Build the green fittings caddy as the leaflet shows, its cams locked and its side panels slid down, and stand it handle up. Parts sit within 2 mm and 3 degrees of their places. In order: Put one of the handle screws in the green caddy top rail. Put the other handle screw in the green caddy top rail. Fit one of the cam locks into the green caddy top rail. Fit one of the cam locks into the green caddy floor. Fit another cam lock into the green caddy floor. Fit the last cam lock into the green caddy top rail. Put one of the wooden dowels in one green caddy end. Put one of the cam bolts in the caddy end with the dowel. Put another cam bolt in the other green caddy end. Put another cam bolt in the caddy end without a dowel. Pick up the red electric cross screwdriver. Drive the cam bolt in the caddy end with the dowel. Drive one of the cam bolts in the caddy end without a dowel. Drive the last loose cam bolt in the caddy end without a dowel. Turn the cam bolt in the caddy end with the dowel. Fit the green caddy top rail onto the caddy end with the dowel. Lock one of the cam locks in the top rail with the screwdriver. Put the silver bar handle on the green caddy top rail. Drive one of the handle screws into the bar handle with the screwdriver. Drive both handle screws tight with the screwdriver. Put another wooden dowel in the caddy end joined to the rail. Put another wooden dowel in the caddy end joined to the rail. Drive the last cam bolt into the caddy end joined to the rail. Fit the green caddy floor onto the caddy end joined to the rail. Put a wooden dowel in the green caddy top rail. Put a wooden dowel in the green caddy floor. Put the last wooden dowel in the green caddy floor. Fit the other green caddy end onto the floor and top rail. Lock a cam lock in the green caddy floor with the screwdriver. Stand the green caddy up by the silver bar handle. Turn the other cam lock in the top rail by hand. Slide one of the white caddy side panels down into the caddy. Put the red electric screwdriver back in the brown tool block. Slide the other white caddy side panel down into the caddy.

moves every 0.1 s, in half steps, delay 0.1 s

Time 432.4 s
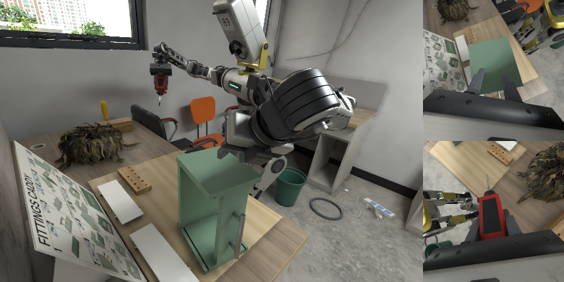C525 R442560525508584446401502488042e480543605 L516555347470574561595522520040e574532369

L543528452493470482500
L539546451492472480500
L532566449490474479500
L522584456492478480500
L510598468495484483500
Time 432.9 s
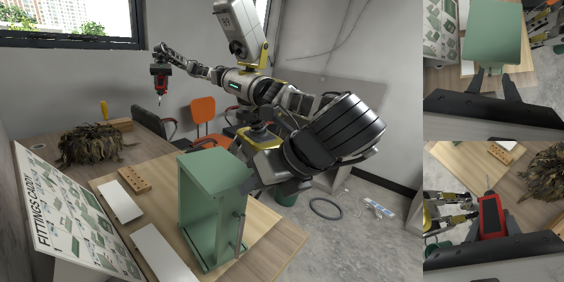C525 R442560525508584446401502488042e480543605 L526568334470583547589507544040e579534369

L500602477496490487500
L496596487497492491500
L491574503
L490552513499498499500
L493526510
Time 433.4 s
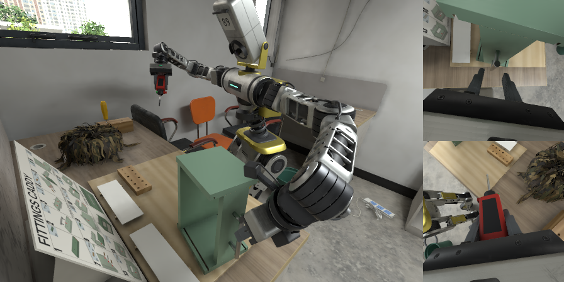C525 R442560525508584446401502488042e480543605 L526591330474587543586500551040e577539368

hold
hold
hold
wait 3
L497512506
L493524513
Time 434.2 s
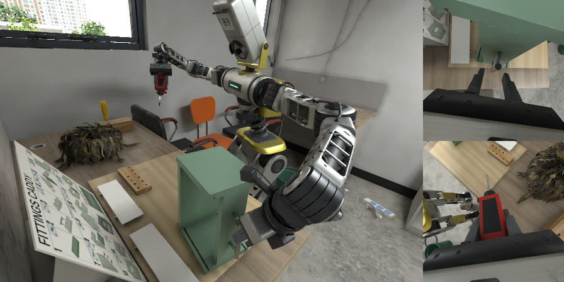C525 R442560525508584446401502488042e480543605 L525594331474587542586501551040e578540368

L493528515501500499500
L493528515
L493526513
L494522511
L496514507
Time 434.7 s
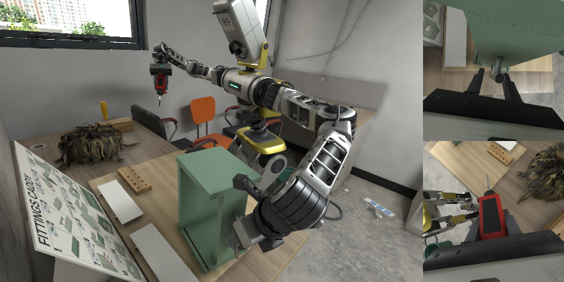C525 R442560525508584446401502488042e480543605 L523601335475587543586500551040e579541369

hold
L500500500
L500498500501500501469
hold
L500500500500500500500
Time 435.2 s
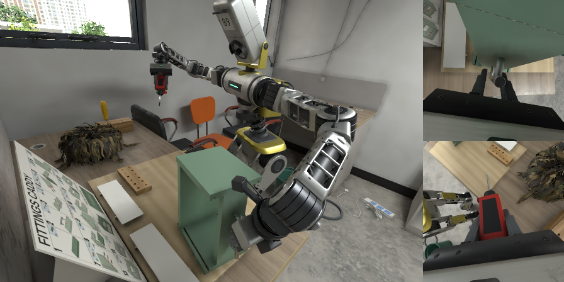C525 R442560525508584446401502488042e480543605 L523602336474586543586500551014e580542369

hold
hold
L500500500500500500497
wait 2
L493480513494500497500
L484460524489500494500
L474442539485500493500
L470436549483500491500
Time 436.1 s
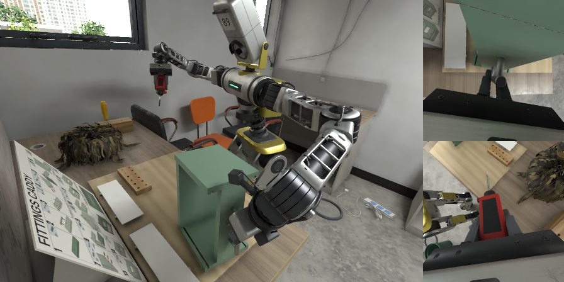C525 R442560525508584446401502488042e480543605 L522599338477589539586499551012e583541369

L465438556483500491500
L464442560485500493500
L461450563485500493500
L460456565483500491505
L458464566483500491500e476476498
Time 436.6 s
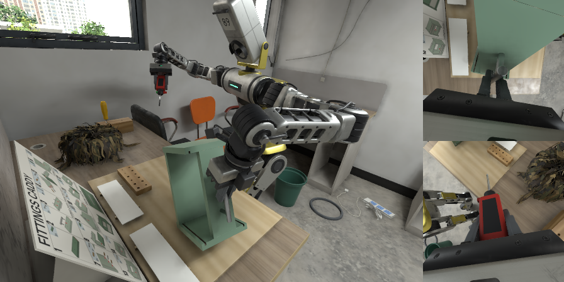C525 R442560525508584446401502488042e480543605 L513583352486596523586499552012e585540370

L458470569483500491500
L458476569483500491500
L457482570483502491500
L457490570485502493500
L455496572487500493500
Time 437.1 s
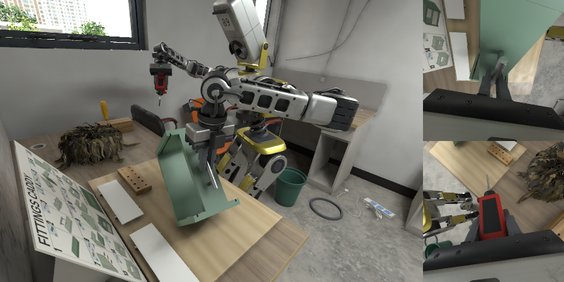C525 R442560525508584446401502488042e480543605 L502576371497600507586500552012e575532369

L457504573492500497500e439466506
L455508574497500500490
L455502574501494501500
L457494573501484501500
L468486553503474503500
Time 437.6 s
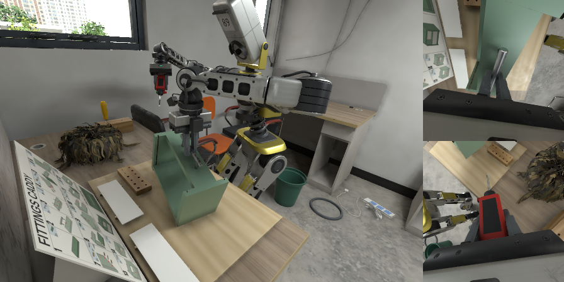C525 R442560525508584446401502488042e480544605 L490578391501600499585500553012e558525370

L486478528503468503500
L497480511501464504500
L501484507500464503500e503488503
L501490507501464501500e503490503
L501490507501464501500e500492503
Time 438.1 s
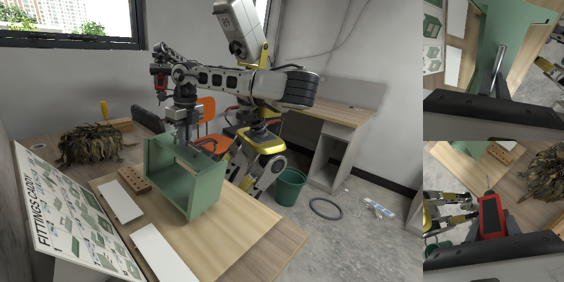C525 R442560525508584446401502488042e480543605 L486576399500600500565500576011e553522372

L503490506500464500500e501494501
L503490506500466500500e499496501
L501492507500466500500e499496501
L501490507501466501500e500492503
L501490507500464503500e503490503
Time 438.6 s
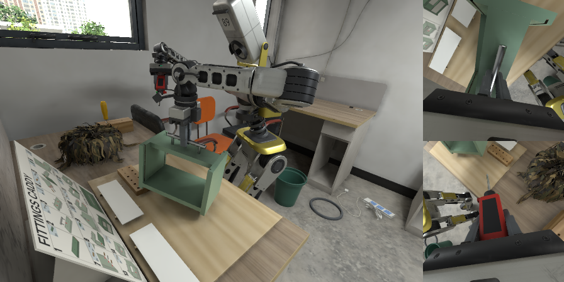C525 R442560525508584446401502488042e480543605 L486575400501600500535500594011e552520372

L504490507499464501500e504492501
L503492506500466500500e500492503
L501494504500466500500
L500494506501464501500
L503494506501464501500
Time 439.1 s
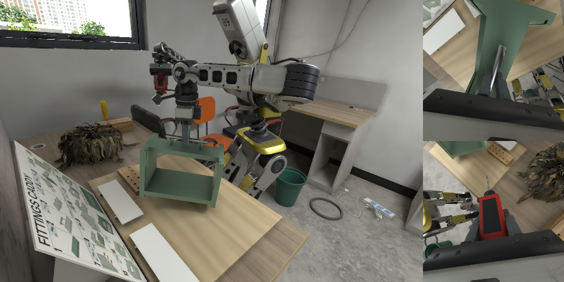C525 R442560525508584446401502488042e480543605 L486575402500600500502500600011e552519373

L503494506500464500500
L501494504500464500500
L501494504500466500500
L503494506499466501500
L503494506499464501500e501488504
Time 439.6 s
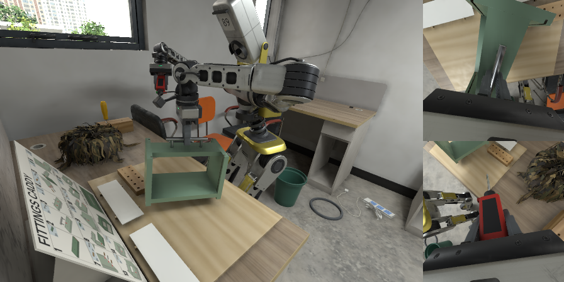C525 R442560525508584446401502488042e480543605 L487575403500600500467500594011e552518373

L501496504500464500500
L501502504500468500500
L501510504500472500500
L500516503500474500500
L500518500500478500500
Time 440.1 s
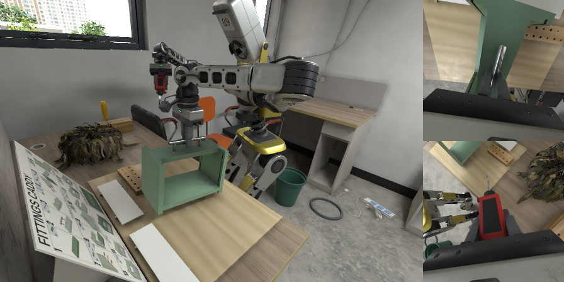C525 R442560525508584446401502488042e480543605 L487578404500600500439500579011e552518373

L501518501499484501500
L503518503500488500500
L503516503
L501516501500498500500
hold
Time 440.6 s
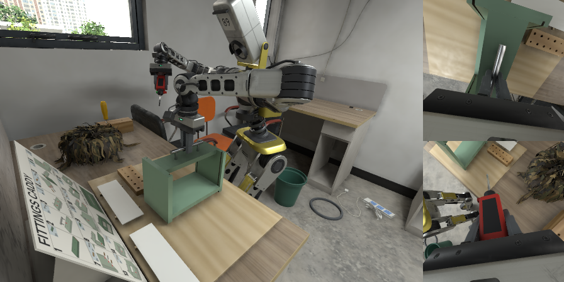C525 R442560525508584446401502488042e480543605 L487584404500600500428500569011e551520373

hold
hold
L501500501
L500502500500500500524
L500500500
hold
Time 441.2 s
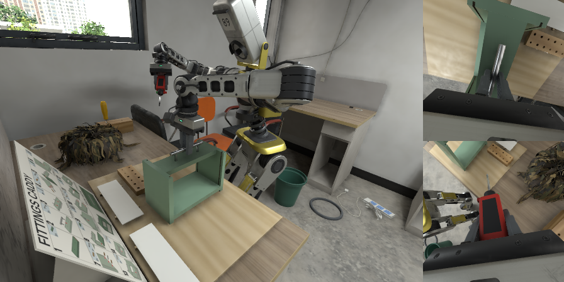C525 R442560525508584446401502488042e480543605 L486584404500600500428500569031e551520373

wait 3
L500496500
L500476500
L500454497501500501491e510480504
L500452489507500507500
L502462479515502513500
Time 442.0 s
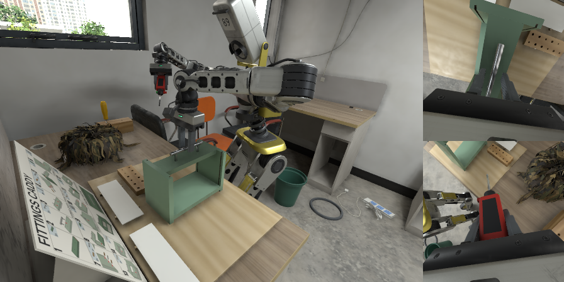C525 R442560525508584446401502488042e480543605 L486579404500600500428499569030e552518373

L500476469522502520500
L499488465525504523500
L499494465527504524500
L499494465528502523500
L499492465528502523500
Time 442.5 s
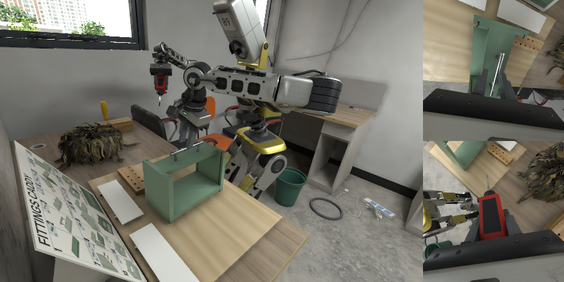C525 R442560525508584446401502488042e480543605 L486573396482596521432473568026e567526369

L499492465527504524500
L500492463527504524500
L500492463528502523500
L500490463527502524500
L502490465527504524500
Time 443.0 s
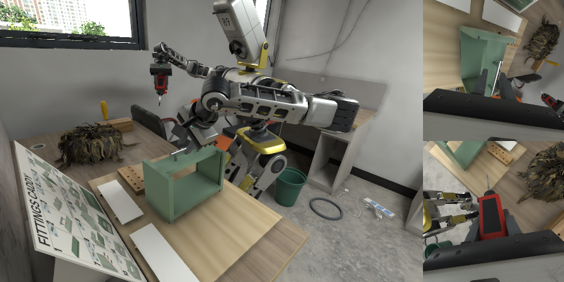C525 R442560525508584446401502488042e480543605 L486571386463581545444442559026e578535369

L502490465527504524500
L502490462528502523500
L502492462528502523500
L502494465527504524500
L502504470527504524500
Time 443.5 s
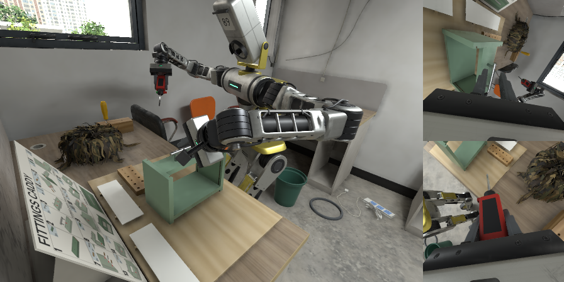C525 R442560525508584446401502488042e480543605 L487568376449557564461418541026e581539369

L500516477525502523500
L500520486518502516500e487518496
L499518493511502511500
L499516499508502509500
L500518497510500507500
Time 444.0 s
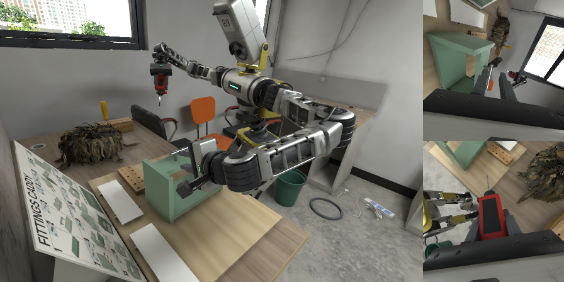C525 R442560525508584446401502488042e480544605 L487571371442533575478406525026e578543368

L501518496510500507500
L501520496510500507500
L499528499511502511500
L500540500514502514500
L501548501515502513500
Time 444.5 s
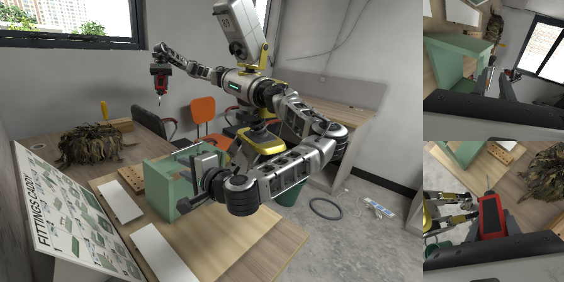C525 R442560525508584446401502488042e480544605 L486577370441521578486402516026e577553369

L496550507517502514500
L489556517520502517500
L480544528515500513500
L474520536508500506500e491538517
L481502529e497522511
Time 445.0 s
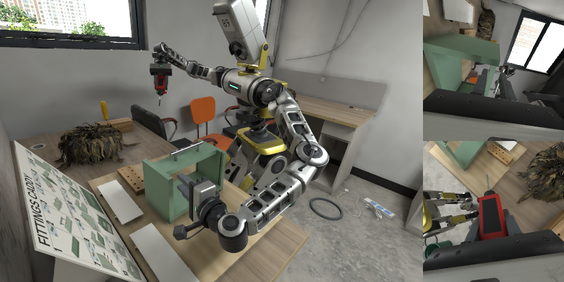C525 R442560525508584446401502488042e480544605 L484590373440501580500400501026e571570372

L491500514
hold
hold
hold
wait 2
L487500515500502500500
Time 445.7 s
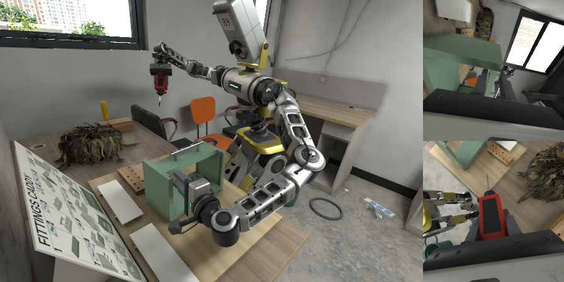C525 R442560525508584446401502488042e480543605 L482590377441500580500400500026e571573374

L474498534499504501500e489520508
L471498536e491526511
L477500531e494524511
L481500527e496522513
L484500524e496522513
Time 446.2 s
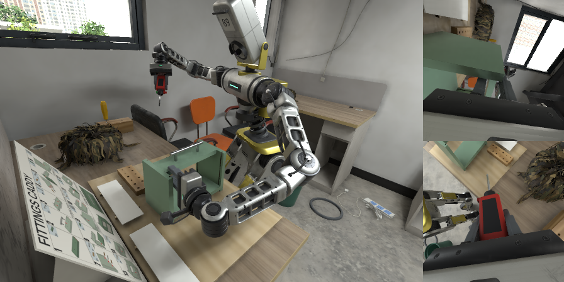C525 R442560525508584446401502488042e480544605 L476590384442500581501400500026e569577376

L490500513e497514508
hold
L500500500
L501502501500500500497
hold
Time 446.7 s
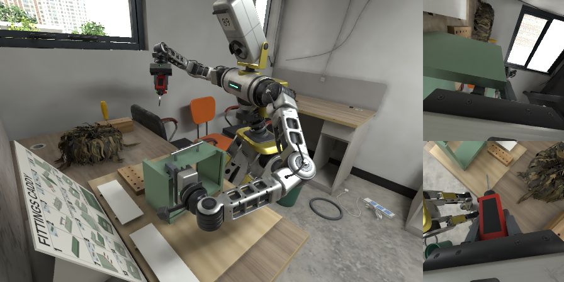C525 R442560525508584446401502488042e480543605 L474590387442500581501400500026e568580377

L500498500500500500477
hold
L500504500500498500500e504508504
Le504512507
L500504500500494500500
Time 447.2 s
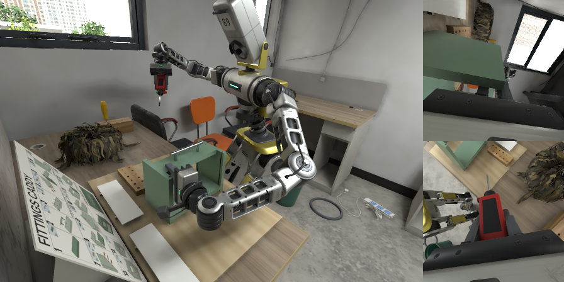C525 R442560525508584446401502488042e480543605 L474590387442500581501400500016e568581378

L499504499500482500500e531514512
L499504499500470500500e554520518
L499504499500464500500e562522523
L499504499500464500500e559524526
L499504499500464500500e553526532
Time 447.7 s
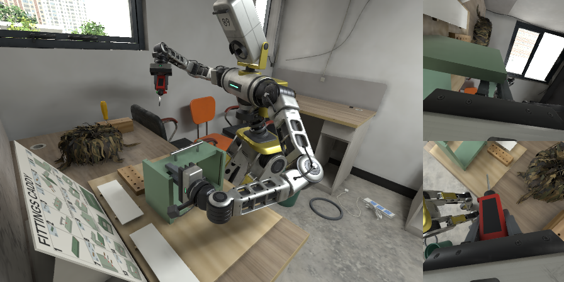C525 R442560525508584446401502488042e480543605 L474590387428500570500400500016e577584381

L499504499500464500500
L500504497500462500500
L500504497499462501500
L500504500499464501500
L500504500500464500500
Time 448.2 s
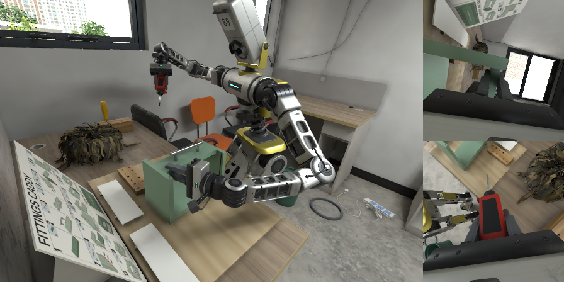C525 R442560525508584446401502488042e480543605 L473590386410500543500400500016e590588388

L500504500500464500500
L500504500500464500500
L500504500500464500500
L500504500499466501500
L501504501499476501500
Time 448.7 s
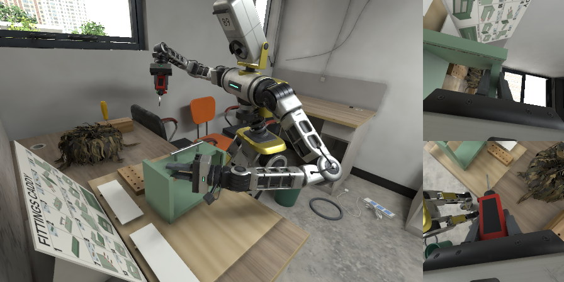C525 R442560525508584446401502488042e480543605 L473590386401500512500400500016e599588392

L501504501499488501510
L500504503499496501508
hold
hold
L500500500500500500500
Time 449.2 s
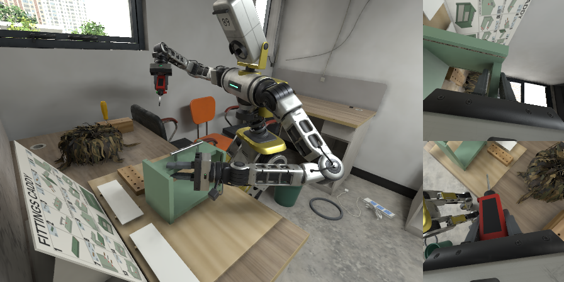C525 R442560525508584446401502488042e480543605 L473590386400500501500400501024e600588393

L500500500500514500500
L500500500500528500500
L501500501500534500500
L500500503500536500500
L500500503500536500500
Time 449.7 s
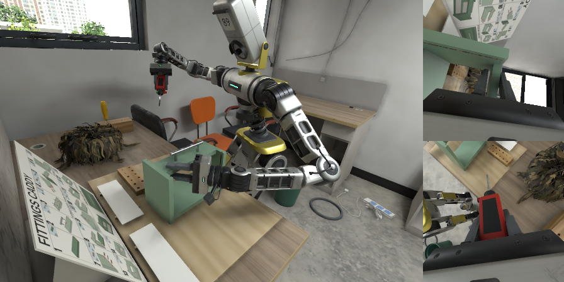C525 R442560525508584446401502488042e480543605 L473590386402500518500400501024e598590393

L500500503500536500500
L500500503500536500500
L501500501500536500500
L501500501500536500500
L503500503500536500500
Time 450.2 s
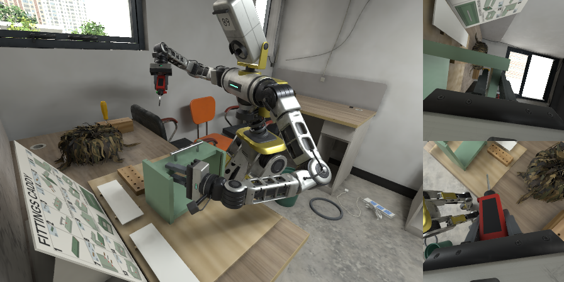C525 R442560525508584446401502488042e480543605 L473590387413500549501400500024e587590388

L503500503499536499500
L501500501499536499500
L500500503500536500500
L500500503500534500500
L501500501499520499500
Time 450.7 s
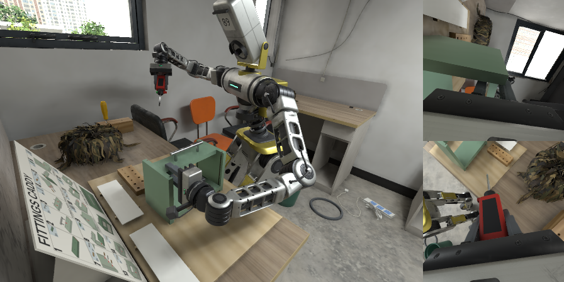C525 R442560525508584446401502488042e480543605 L474590387434500576501400500024e571588383

hold
L501500501500502500500
hold
L500500500
hold
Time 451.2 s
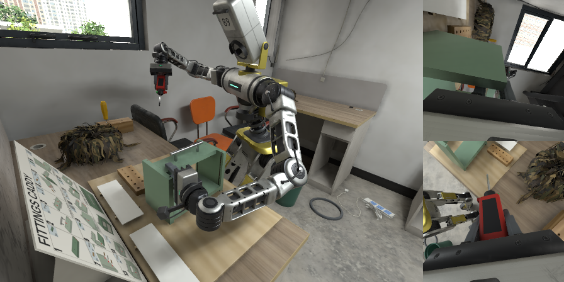C525 R442560525508584446401502488042e480543605 L474590387442500582500400501024e566588382

hold
L500500500500498500476
hold
L500500500500498500500
hold
L500504500500494500500e513496496
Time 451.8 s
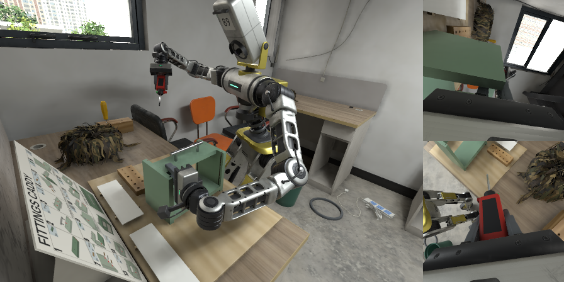C525 R442560525508584446401502488042e480543605 L474590387441500581501400500016e566588382

L499504499500482500500
L499504499500470500500
L499504499500464500500
L500504497500464500500
L500504497499464501500
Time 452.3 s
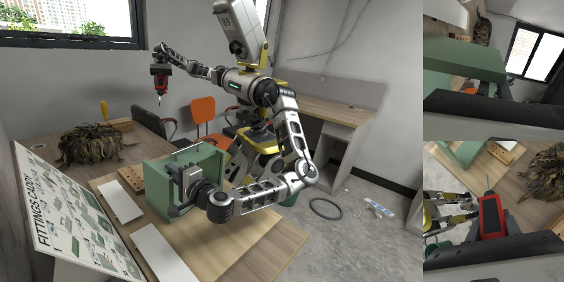C525 R442560525508584446401502488042e480543605 L474590387428500569500400500016e576588383

L500504497499464501500
L499504499500462500500
L500504500500462500500
L500504500499464501500
L500504500499464501500
